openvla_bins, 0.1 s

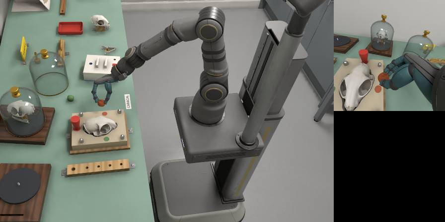R -255 -42 1306, -19 94 28, -96 -24 16, 19, tips 12 18 105, 20 51 106, 5 50 106. Base. Camera 1079, 8 -65 -75

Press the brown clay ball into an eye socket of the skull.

133 133 127 120 138 136 14 128 128 128 128 128 128 128 128 128 128 128 128
